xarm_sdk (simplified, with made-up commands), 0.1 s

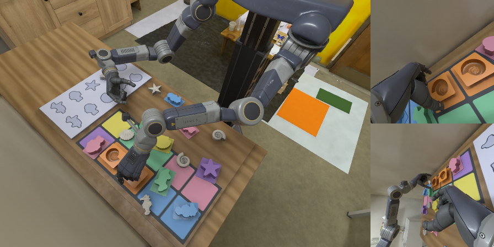R 518 -235 153, -20 97 13, 88 24 -41, 42, tips 15 7 125, 15 85 126, 6 43 74, -9 40 66, -21 39 60. L 718 -17 72, 1 0 -100, -100 0 -1, 61, tips 15 5 124, 15 -99 125, 6 -43 74, -10 -40 66, -21 -39 60. Base. Camera 812 249 783, -45 -30 -84, -63 78 6
right.set_servo_cartesian([518.1, -235.3, 153.5, -72.0, -64.3, -4.7])
right.set_gripper_position(370)
right.move_thumb(15.3, 7.4, 124.6)
right.move_index(15.5, 85.0, 125.5)
right.move_middle(5.8, 43.4, 73.7)
right.move_ring(-9.4, 40.1, 65.7)
right.move_little(-21.4, 39.2, 59.6)
left.set_servo_cartesian([717.8, -16.8, 72.3, -179.6, 0.0, -90.0])
left.set_gripper_position(543)
left.move_thumb(14.8, 5.3, 124.1)
left.move_index(15.0, -98.8, 125.1)
left.move_middle(6.3, -43.4, 74.0)
left.move_ring(-9.7, -40.2, 65.8)
left.move_little(-21.2, -39.0, 59.6)
base.move(0.0, 0.0, 0.0)

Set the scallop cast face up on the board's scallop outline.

right.set_servo_cartesian([526.3, -229.6, 146.4, -88.4, -69.8, 14.0])
right.set_gripper_position(386)
right.move_thumb(15.3, 6.2, 124.6)
right.move_index(15.5, 86.8, 125.5)
right.move_middle(5.6, 43.5, 74.1)
right.move_ring(-9.2, 40.1, 65.8)
right.move_little(-21.2, 39.3, 60.1)
left.set_servo_cartesian([718.3, -16.0, 82.3, -179.7, 0.0, -90.0])
left.set_gripper_position(536)
left.move_thumb(14.8, 5.4, 124.1)
left.move_index(15.1, -98.7, 125.1)
left.move_middle(6.3, -43.4, 73.7)
left.move_ring(-9.9, -40.0, 65.4)
left.move_little(-20.9, -39.0, 59.7)
